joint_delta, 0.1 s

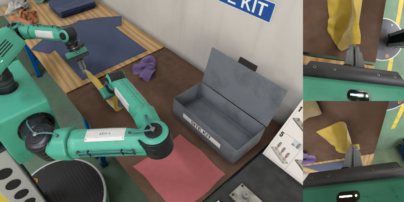R joints 106 47 -100 130 -75 55 -10, 427 -67 133, 0 49 -87, -100 1 0, 2. L joints 85 67 -75 130 108 -72 -29, 431 194 135, 0 -50 -87, -100 0 0, 2. Torso joints 510. Base. Camera 48 -903 1012, 42 56 -71, 78 -62 -2

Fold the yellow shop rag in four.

R506500499501504500501498 L503500502500503498501503 B500500500
